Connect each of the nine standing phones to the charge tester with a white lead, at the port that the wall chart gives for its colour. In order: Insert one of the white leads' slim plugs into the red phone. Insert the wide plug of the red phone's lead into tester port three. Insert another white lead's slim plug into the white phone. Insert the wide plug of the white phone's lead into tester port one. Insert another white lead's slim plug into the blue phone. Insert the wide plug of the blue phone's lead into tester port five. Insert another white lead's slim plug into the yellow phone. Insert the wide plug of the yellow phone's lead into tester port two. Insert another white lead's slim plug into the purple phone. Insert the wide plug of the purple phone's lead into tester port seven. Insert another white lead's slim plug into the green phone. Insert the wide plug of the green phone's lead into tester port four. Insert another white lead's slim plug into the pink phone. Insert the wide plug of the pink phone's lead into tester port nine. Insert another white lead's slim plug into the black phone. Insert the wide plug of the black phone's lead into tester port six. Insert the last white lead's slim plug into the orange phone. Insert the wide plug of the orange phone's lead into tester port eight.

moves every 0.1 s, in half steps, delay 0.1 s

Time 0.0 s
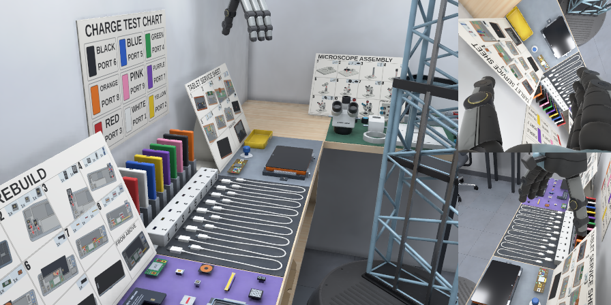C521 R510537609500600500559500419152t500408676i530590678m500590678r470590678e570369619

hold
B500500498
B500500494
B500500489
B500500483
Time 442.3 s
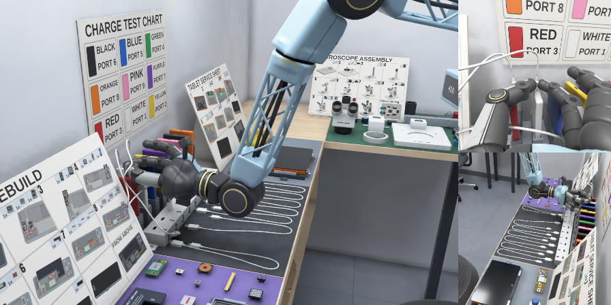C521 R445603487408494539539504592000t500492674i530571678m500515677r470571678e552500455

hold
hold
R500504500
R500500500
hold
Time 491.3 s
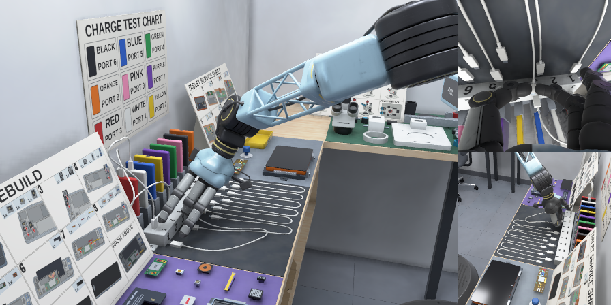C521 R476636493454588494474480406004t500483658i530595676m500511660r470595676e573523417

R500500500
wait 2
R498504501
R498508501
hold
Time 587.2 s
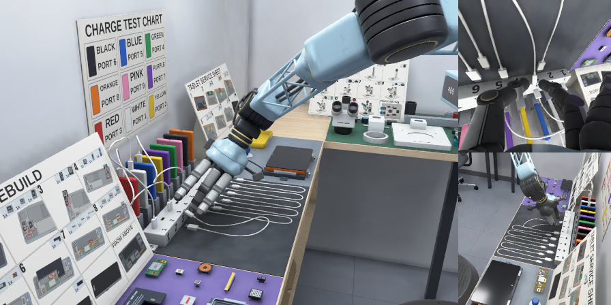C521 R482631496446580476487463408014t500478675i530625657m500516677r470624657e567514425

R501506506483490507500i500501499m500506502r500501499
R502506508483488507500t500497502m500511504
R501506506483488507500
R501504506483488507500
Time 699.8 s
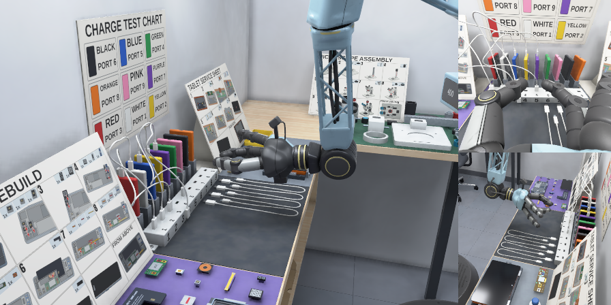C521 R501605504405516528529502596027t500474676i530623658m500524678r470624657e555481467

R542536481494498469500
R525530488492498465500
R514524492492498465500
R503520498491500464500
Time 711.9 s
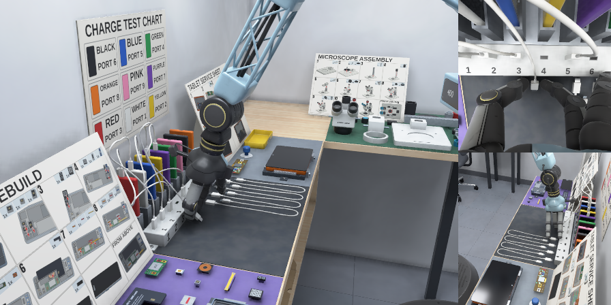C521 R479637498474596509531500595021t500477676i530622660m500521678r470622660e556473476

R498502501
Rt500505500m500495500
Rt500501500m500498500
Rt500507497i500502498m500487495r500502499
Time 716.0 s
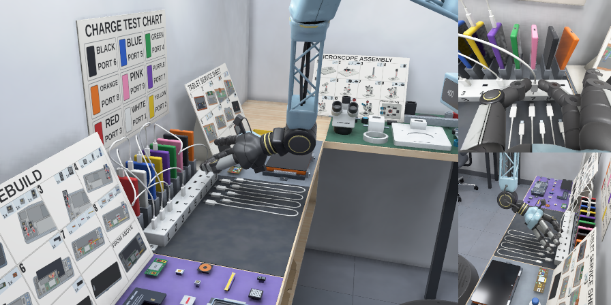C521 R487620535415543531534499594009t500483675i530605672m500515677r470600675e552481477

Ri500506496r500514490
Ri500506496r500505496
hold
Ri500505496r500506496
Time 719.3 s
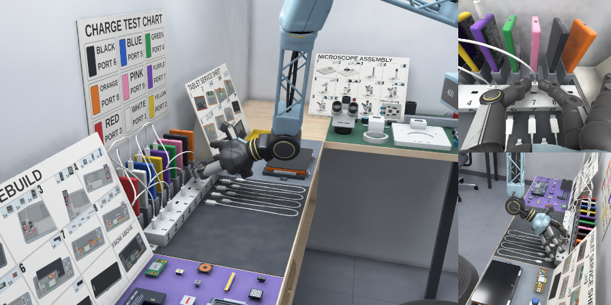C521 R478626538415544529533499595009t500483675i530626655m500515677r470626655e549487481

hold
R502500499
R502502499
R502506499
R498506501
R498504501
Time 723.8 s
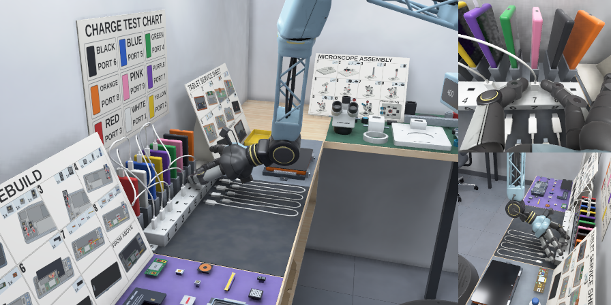C521 R478630538415544529533499595022t500476677i530626655m500522678r470626655e548491481

Rt500502500
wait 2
R510498497
R520496495e503496489
R534494490e505496484
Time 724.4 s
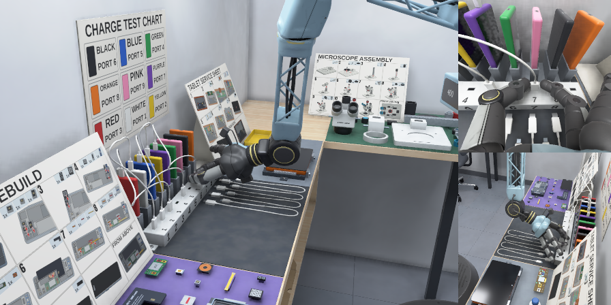C521 R479630538415544529533499595018t500479676i530626655m500521678r470626655e548490481

R545494486
R556492485
R558490485
R538494490
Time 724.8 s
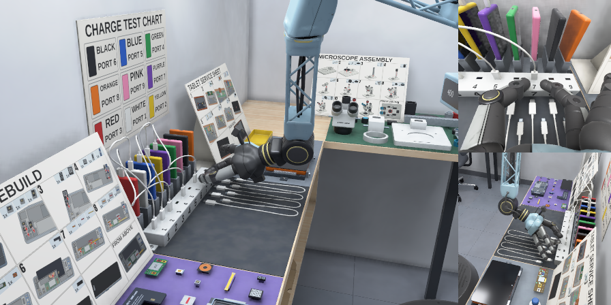C521 R488629535415544530533499595018t500479676i530626655m500521678r470626655e549488479

R513498495
hold
hold
hold
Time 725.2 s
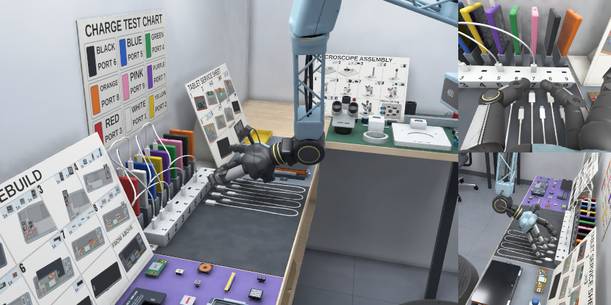C521 R493628534415544530533499595018t500479676i530626655m500521678r470626655e549487478

Rt500496502m500503502
Rt500483505i500499501m500520506
Rt500458507m500541506r500499501
Rt500441501i500498501m500553502
Rt500446497i500499501m500545497
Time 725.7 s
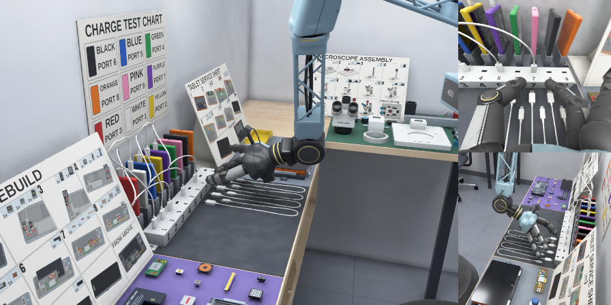C521 R493628534415544530533499595051t500465681i530626656m500539683r470626655e549487478

Rt500461493m500531494r500499501
Rt500481495m500518495
Rt500490496
Rt500494497
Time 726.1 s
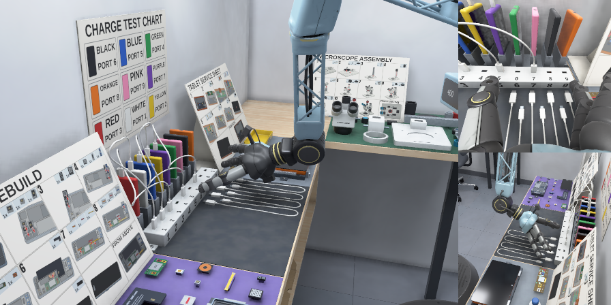C521 R493628534415544529533499595151t500412678i530625656m500586680r470625657e549487478

Rt500500498m500498499
Rt500505499m500493499
Rt500509499m500490499
Rt500510499m500490499
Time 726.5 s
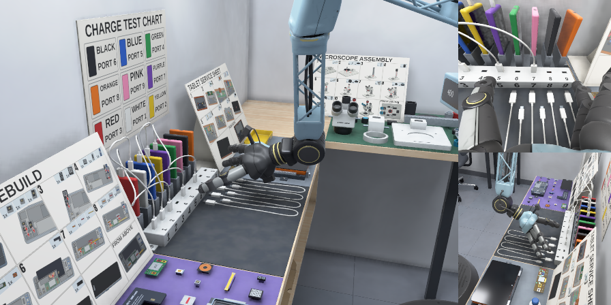C521 R493628534415544530533499595152t500411676i530625657m500586679r470625657e549487478

Rt500510500m500490500
Rt500509500m500490500
Rt500507500m500489500
Rt500506500m500489500
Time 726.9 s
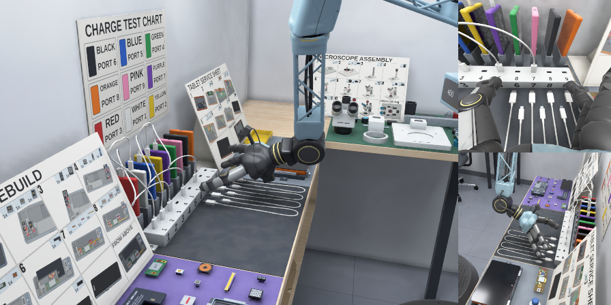C521 R493628534415544530533499595128t500423676i530625657m500573678r470625657e549487478

Rt500506500m500489500
Rt500507499m500489500
Rt500508499m500488500
Rt500508499m500488500
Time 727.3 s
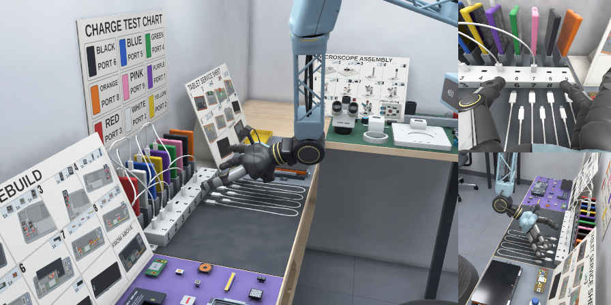C521 R493628534415544530533499595107t500430676i530625657m500560678r470625657e549487478

Rt500509500m500488497
Rt500509500m500488492
Rt500510500m500488487
Rt500510500m500489485
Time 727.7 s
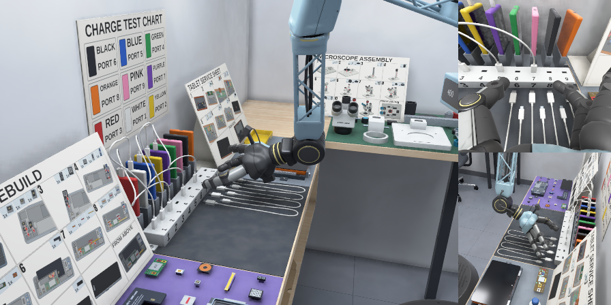C521 R493628534415544530533499595083t500439676i530625657m500545675r470625657e549487478

Rt500509500m500490489
Rt500510496m500491495
Rt500511491m500490499
Rt500511486m500495500
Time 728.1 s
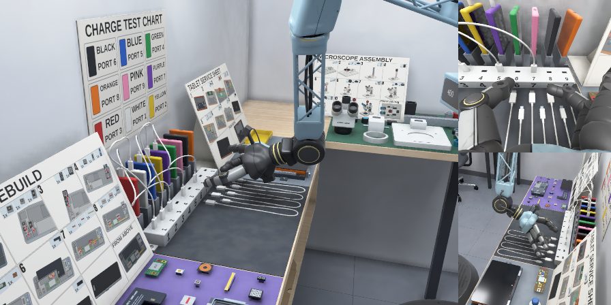C521 R493628534415544530533499595059t500450675i530625657m500531660r470625657e549487478

Rt500511485m500495500
Rt500510490m500497500
Rt500509495
Rt500507499
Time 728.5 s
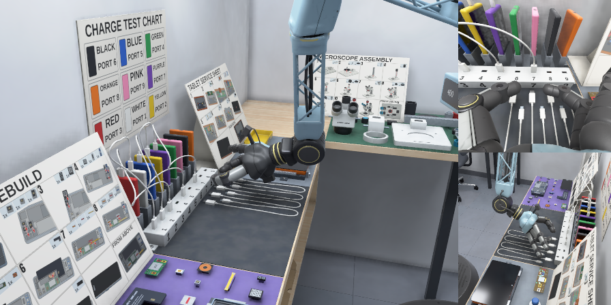C521 R493628534415544530533499595037t500464659i530625657m500524660r470625657e549487478

Rt500506500
Rt500506501
Rt500503500i500499501m500498499r500499501
Rt500504499i500496504m500494497r500495504
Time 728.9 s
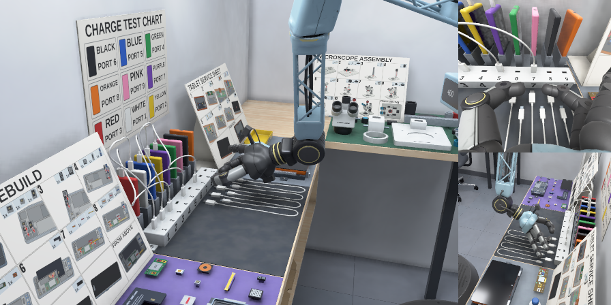C521 R493628534415544530533499595028t500472658i530625657m500523660r470625657e549487478

Rt500501500i500499500m500501500r500500499
Rt500501500m500502501r500501499
Ri500503497
R503498501502492496500i500503497
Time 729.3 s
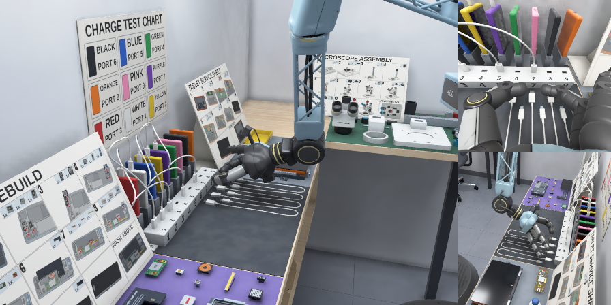C521 R493628534415544530533499595024t500474658i530621661m500522659r470623658e549487478

R507494501507478489500i500503497e503488505
R510490501510468485500i500503497
R509490500511464482500i500503497
R510492501512464481500i500503497
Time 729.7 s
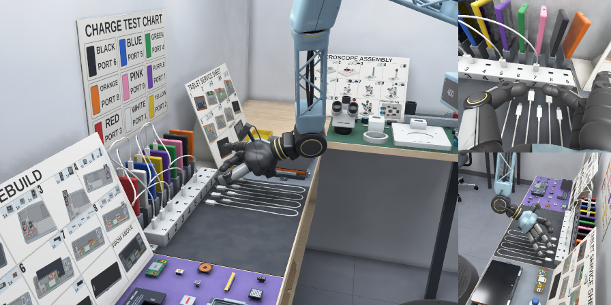C521 R494627533415548520519493598025t500475658i530619662m500523660r470625657e550485479

R510492501513462483500e505482513
R509492500514462485500i500503497
R508492498515464487500i500504497
R506492499514464488500
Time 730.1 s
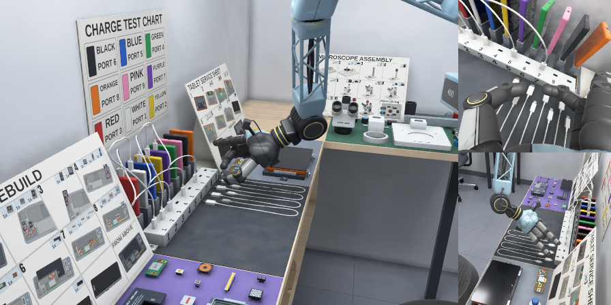C521 R496625533418557503490482598025t500475658i530617664m500523660r470625657e551481482

R506492499515464489500e503490505
R506494499517462490500i500505496e502494496
R505494497517462490500i500505496
R503494498518464492500i500504496
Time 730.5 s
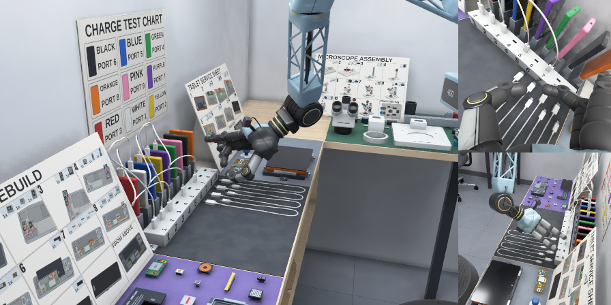C521 R498624532424564489463472589025t500475658i530621661m500523660r470625657e552479483

R504494500517464493500e501500493
R503494496518464495500i500503497
R502494496519464496500i500503497
R502496496519464496500
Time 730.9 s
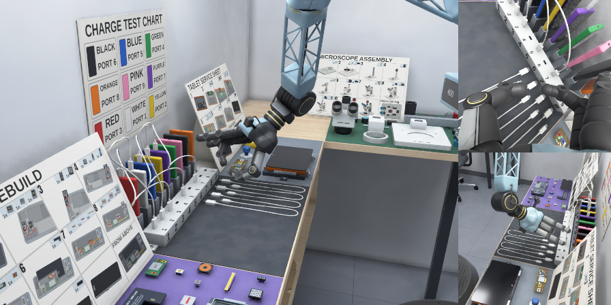C521 R499623531432570478439463571025t500475658i530621660m500523660r470625657e552479481

R502496495519464496500e501508481
R502496495520464498500
R500498496521464500500i500503497
R499498494521464500500
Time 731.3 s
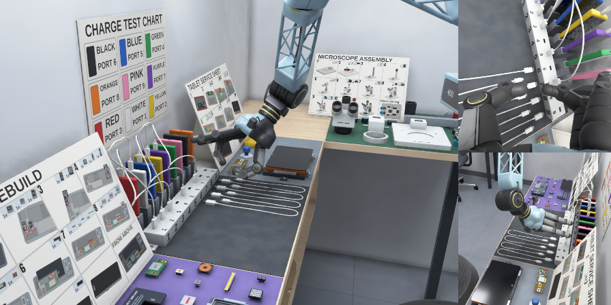C521 R499622530440575472423456546025t500475658i530621661m500523660r470625657e552480478

R499500494520464503500e500514475
R496500493521464504500i500503497
R496500493521466504500
R496502493521466504500i500503497
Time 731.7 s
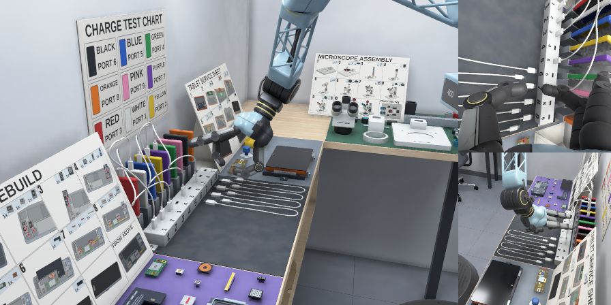C521 R499622528447579468415449516025t500475658i530619662m500523660r470625657e552483473

R495502491521466504500i500506495e501520469
R492504491522466506500e501522465
R492506491523466508500e502522467
R492508491523468508500i500503497e504522466
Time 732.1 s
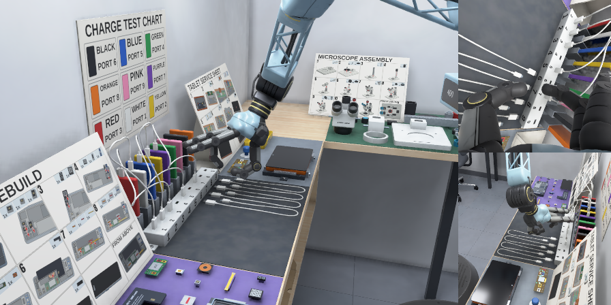C521 R498622527452582468417446485025t500475658i530621660m500523660r470625657e552487467

R490508490523468508500e505520465
R489508488525468507500e507524459
R490510490526470506500e508530454
R489512488526470506500
